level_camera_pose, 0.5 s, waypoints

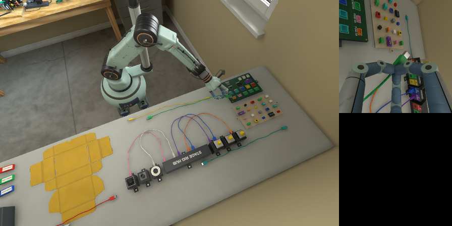R 300 866 534, 70 59 -39, -21 -36 -91, 0, tips 0 -9 133, 6 3 131, -6 6 134. Base. Camera 1019, -4 90 44, 100 4 0
R575717384570559461479464409000t500500500i500500500m500500500 B500500500

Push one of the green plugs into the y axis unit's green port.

R573729363546567442450465421012t500518485i481490482m523484475
